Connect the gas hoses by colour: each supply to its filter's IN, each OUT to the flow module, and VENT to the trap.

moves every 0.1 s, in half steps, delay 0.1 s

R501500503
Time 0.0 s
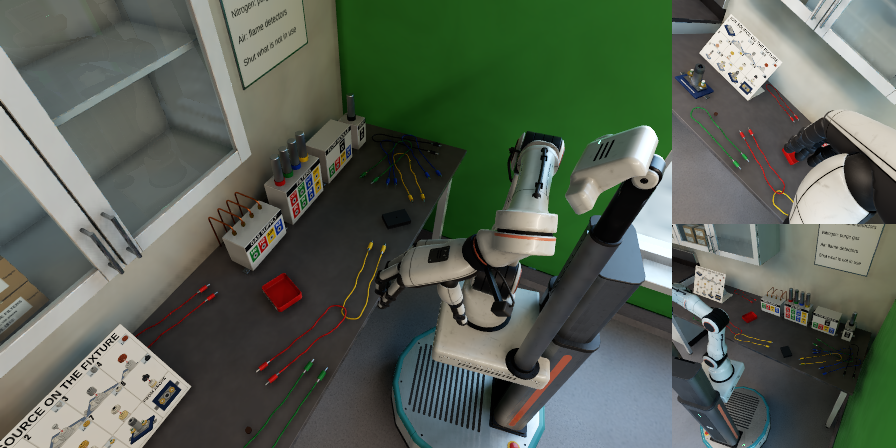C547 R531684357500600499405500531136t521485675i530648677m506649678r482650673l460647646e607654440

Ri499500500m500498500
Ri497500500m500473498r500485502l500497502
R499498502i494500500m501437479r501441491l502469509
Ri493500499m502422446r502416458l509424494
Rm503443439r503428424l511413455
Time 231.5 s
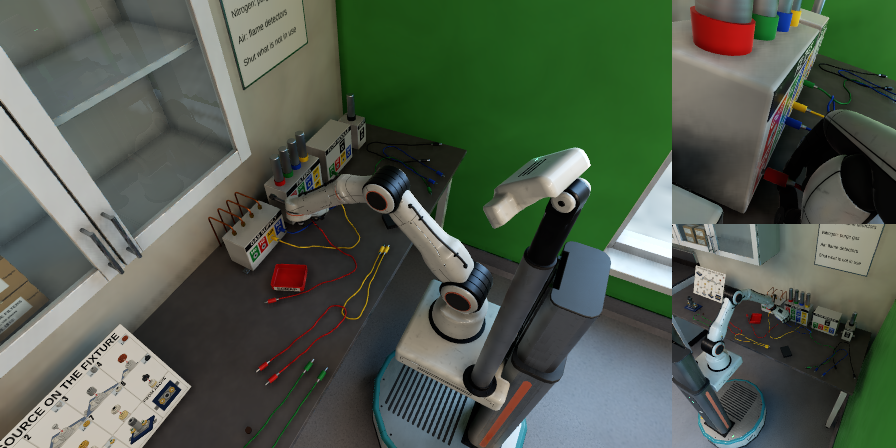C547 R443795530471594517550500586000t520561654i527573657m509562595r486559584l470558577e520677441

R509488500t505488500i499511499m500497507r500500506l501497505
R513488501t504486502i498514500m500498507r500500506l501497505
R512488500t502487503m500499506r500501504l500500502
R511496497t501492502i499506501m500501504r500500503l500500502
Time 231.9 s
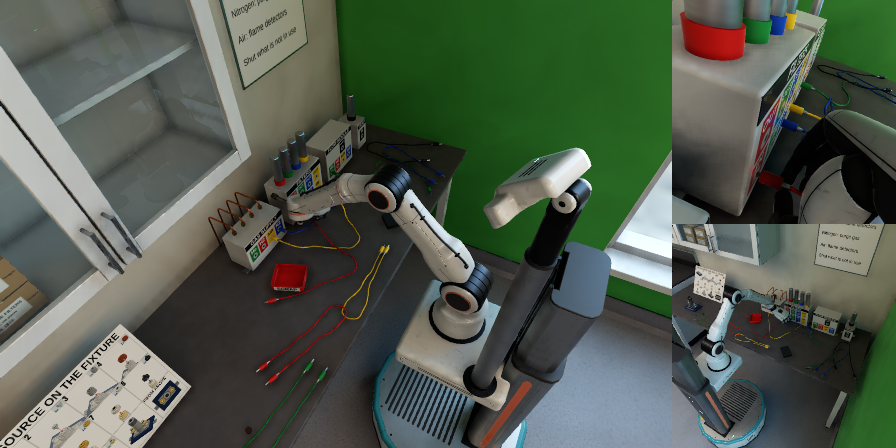C547 R445794531471594518550499587003t524548655i525586656m509560603r486559591l470554582e521676441

Rt500498500r500499502l500501502
R505500498m500502501
Ri500499500r500499501
Rr500499501
Rt500503500i500497500
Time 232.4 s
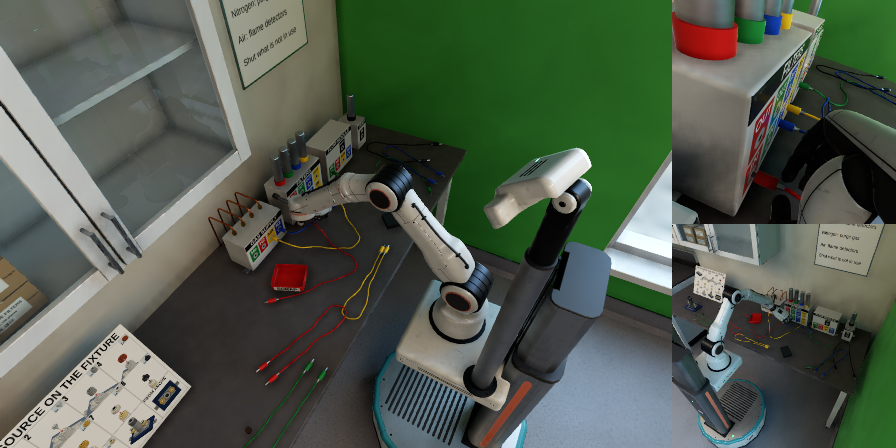C547 R446794530471594518550499586007t524546655i525587657m509562605r486557593l470555584e522676441

Rt500505500i500495500
Ri500495500
Rt500503500i501495500
Rt500503500i501494500
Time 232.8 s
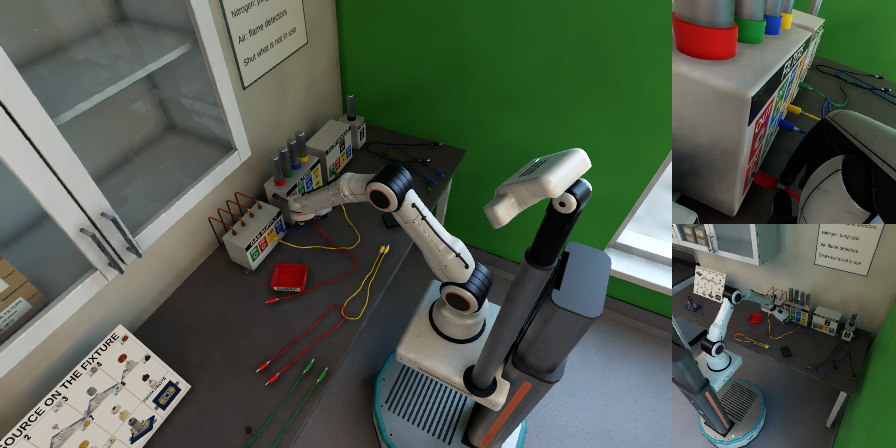C547 R446794530471594518550499586000t524551655i526582657m509562605r486557594l470555584e522676441

Rt500503500i501494500
Rt500504500i500494500
Rt500504500i500495500
Rt501504498i501495497
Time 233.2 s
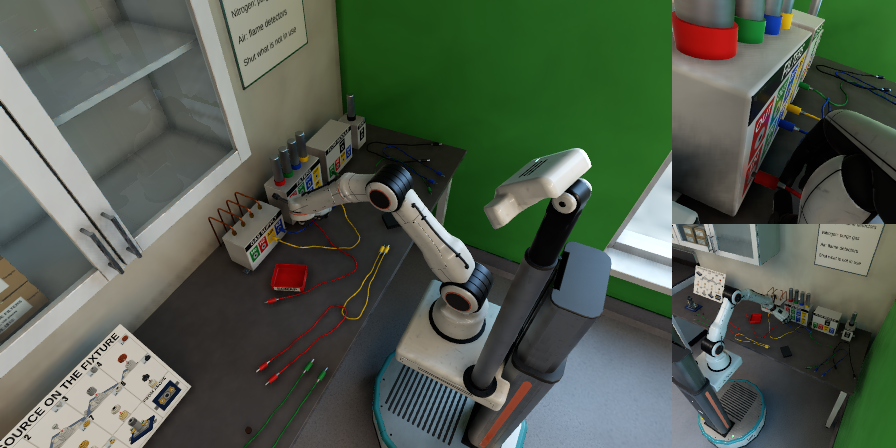C547 R446794530471594518550499586000t524554655i526576658m509562605r486557594l470555584e522676441

R500498500t502513493i503486492m500500497r500501496l501501497
R497498501t503521488i504479486m500499495r500500496l501501496
R495496502t503521489i504479487r500500496
R492494502t503524487i504477485m500500495r500500496l501501496
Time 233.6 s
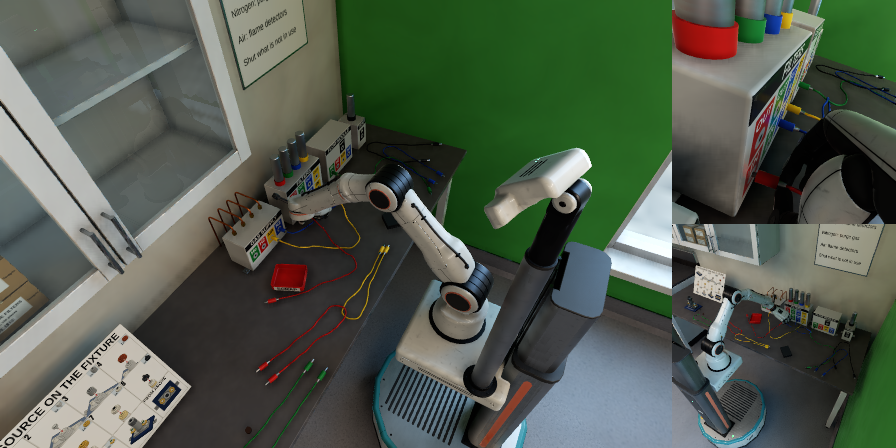C547 R446794531471594518551499586000t525556653i528575656m509561601r486557590l470556581e521676441

R492494502t504526485i505474482m500500495r500500496
Rt504528483i506472480r500501496l501501497
Rt506529482i507471478m500500496r500501496l500501497
Rt506530481i507471478m500500496r500501496l500501497
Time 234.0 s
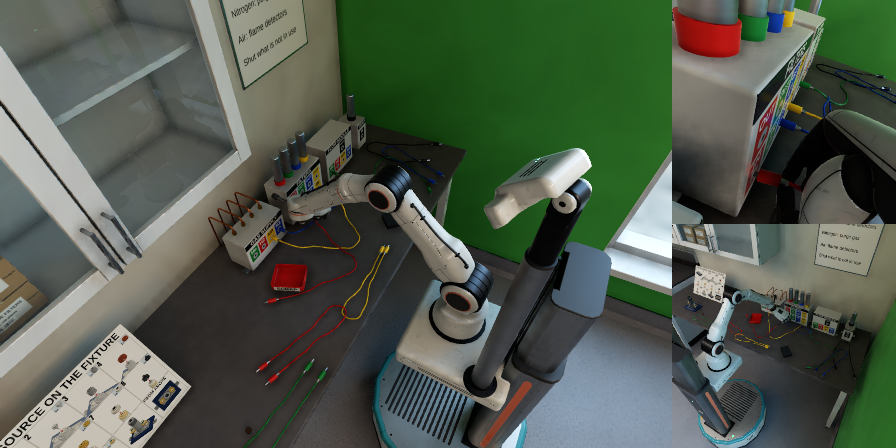C547 R445795531471594517551500586000t524559653i527572655m509561595r486558585l470558577e521676441

hold
R497492501t505522486i505479484m500500501r499500500l501499500
R498494499t503504496i501497495m499500507r499500505l501497504
R501492498t501489501i498512500r500499505l501498508
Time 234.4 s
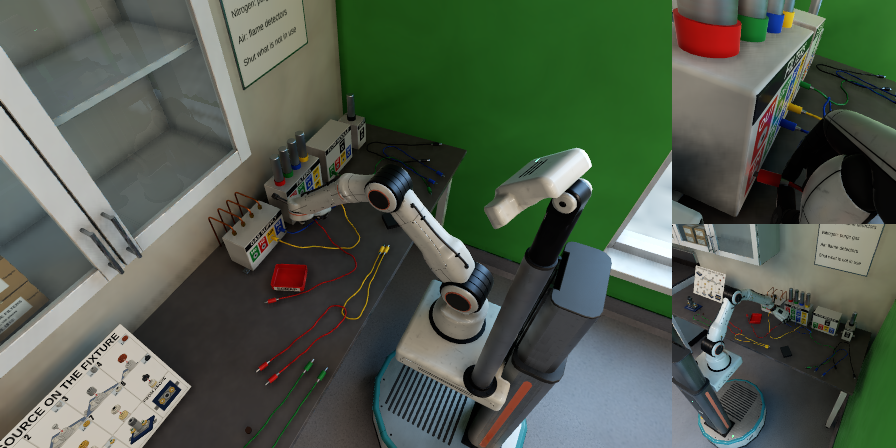C547 R445795531471594518551500586000t523559653i527572656m510561594r486558583l470558575e521676441

R503490499t501487502i498514501l500499507
R504488500t500487503i498513502m500500503r500500503l500500505
R506494497i499507501m500500503r500500503
Rt501499500i500502500m500500503l500500502
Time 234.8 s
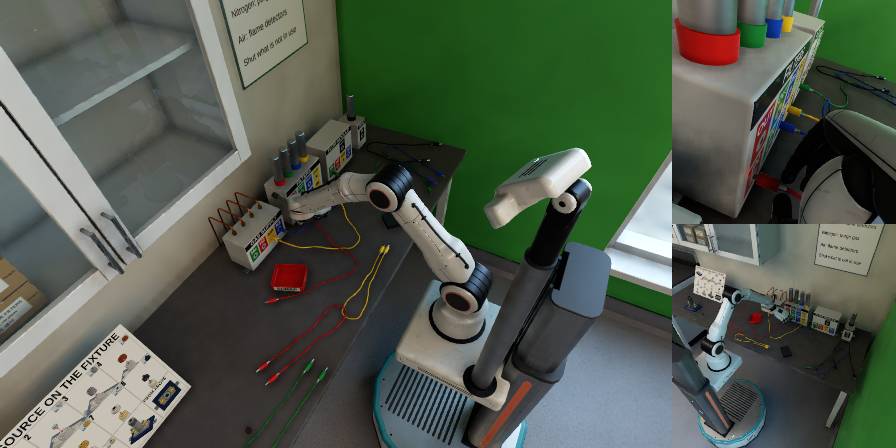C547 R446793531471594518550499586006t524547654i525586657m509561600r486557589l470556583e522676441

R503498499m500500503r500500503
Rt500501500i500499500m500500503r500500503
Rm500501503
Rt500502500i500498500
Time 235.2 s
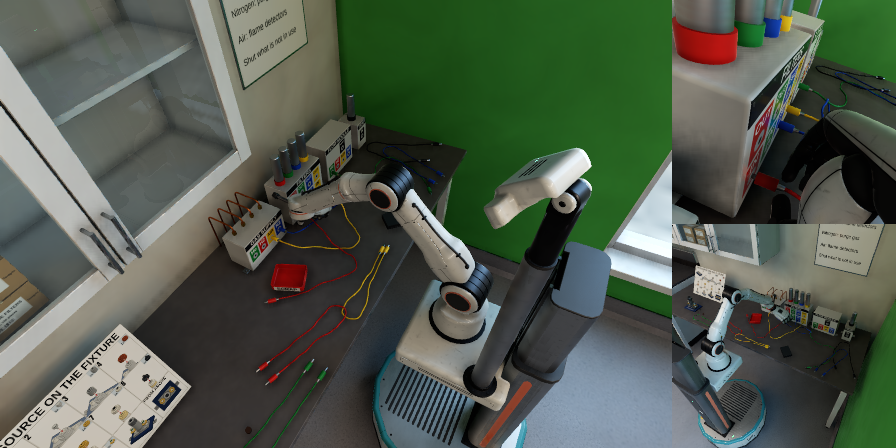C547 R446793531471594518550499586006t525547654i525588657m509561604r486557593l469556585e522675440

R501498498t500504500i500495500
Rt500504500
Rt500503500i501495500
Rt500503500i501495500
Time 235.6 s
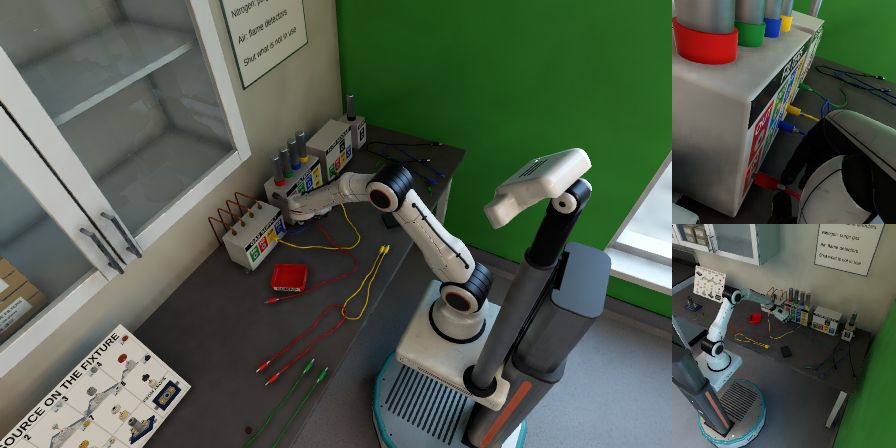C547 R446793530471594518550499586001t525551654i525583657m509562605r486557593l469556585e522675440

Ri501495500
Rt500503500i500495500
Rt500504500i500495500
Rt500499500i500499500
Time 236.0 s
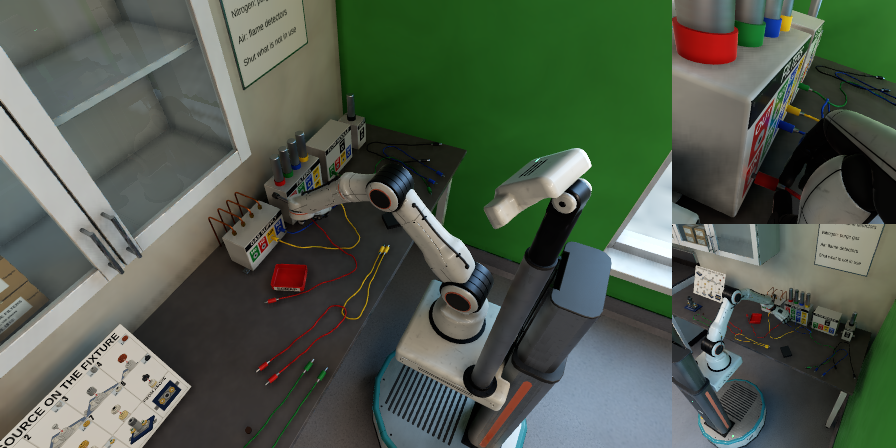C547 R446793530471594518550499586000t524553655i526579657m509562605r486557593l469556585e522675440

Rt501511494i502488493m500500498r500500499l501500498
Rt503525486i505476484m500499495r500500496l501501496
Rt506534478i508468475
Ri507469477m500500495r500500496l501501496
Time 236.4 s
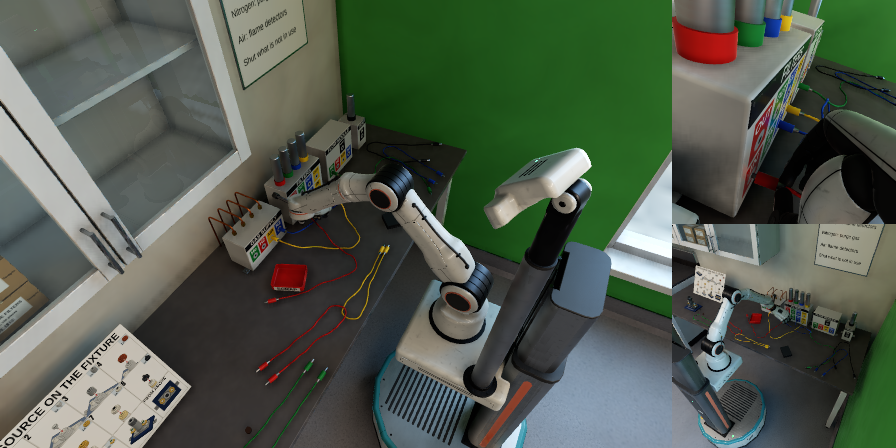C547 R446793530471594518550499586000t525556653i526576656m509561601r486557590l470557581e522675440

R500498500t505532480m500500495r500500496l501501497
R497498501r500500496l501501497
R493498501t505531481m500500496r499501496l500501497
R490498501m500500496r499501496l500500497
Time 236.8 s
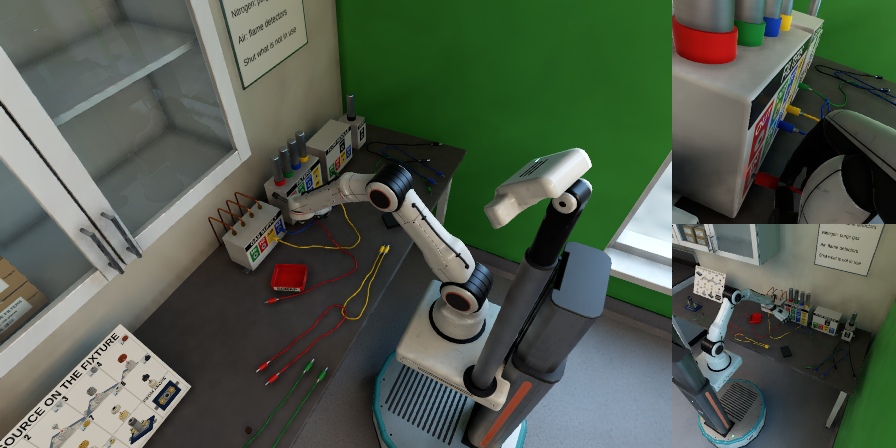C547 R446794531471594518551500586000t525556653i527576656m509561597r486557586l470558578e522676441

Rm500500496r499501496l500500497
Rm500500496r500501496l500501497
hold
Rm500502498r500502498l500501498
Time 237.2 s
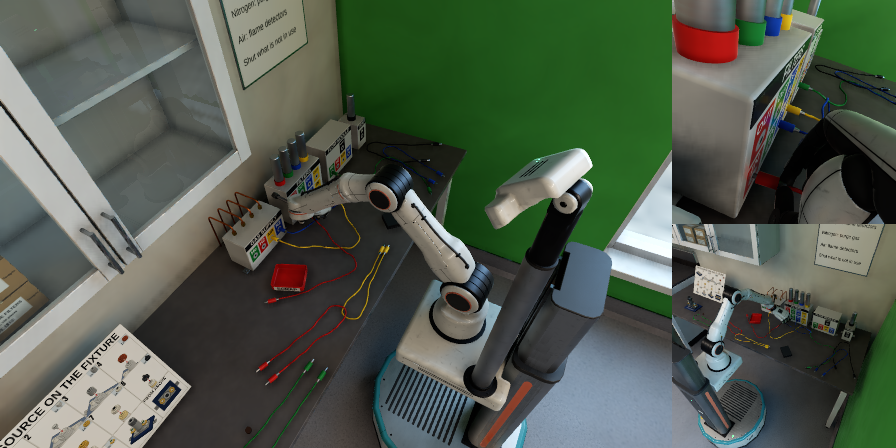C547 R446794531471594518551500586000t525556653i527576656m509561591r486559581l469559573e521676441

hold
R488494500
R486494501m500501499r499502499
R483494502
R480494503
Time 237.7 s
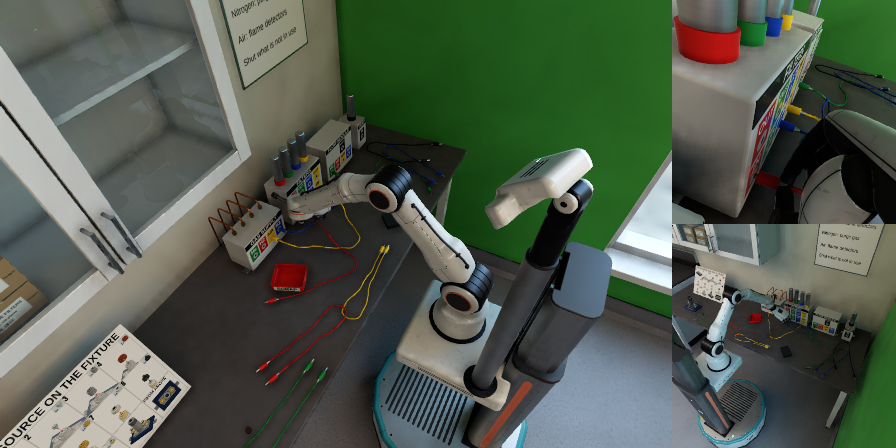C547 R445794531471594518551500586000t524557652i526577656m509564589r486561580l469559572e521676441

R477492503
R478486506t506525486
Rt506526484i507470477
R480482507
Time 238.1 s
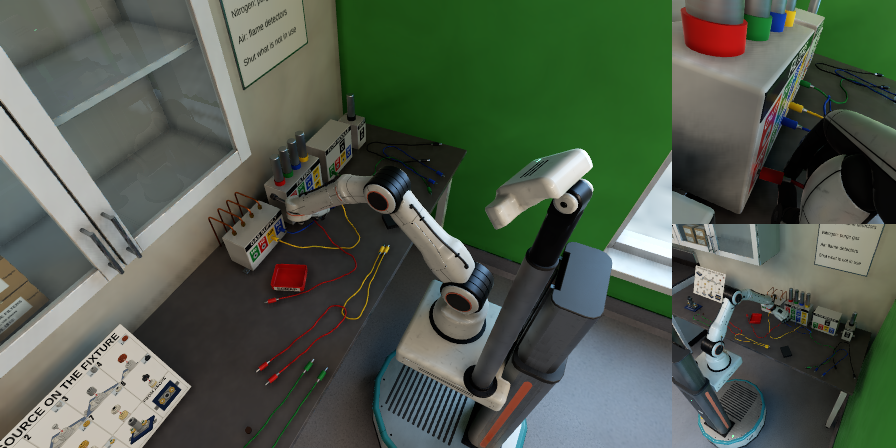C547 R444795530471594518552500586000t523562650i527574656m509564589r485561580l469559572e520677441

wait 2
R490486506t506523486i507472479m500500501
R501490503t504510494i504485489m500501504r500500504l501499502
R505488503t502493502i500504498m500496509r501495507l501497508
R508486502t501485504i498512500m499498514r500496512l501497511
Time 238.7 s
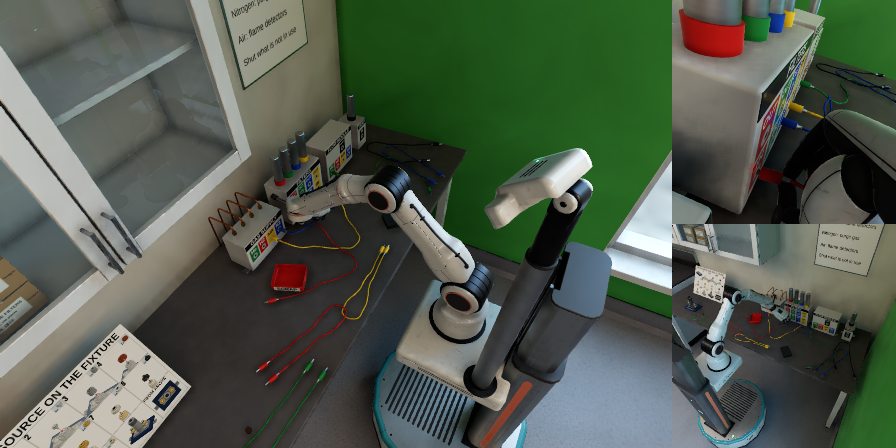C547 R444795530470594518551500586000t523561651i526575656m509564591r486561582l469559574e521676441

R509484500t501484504i498514500
R507484499t500487503i499512501r500500506l501499505
Rt500496501i500504501m500501503r500500503
R503498499t500501500i500499500
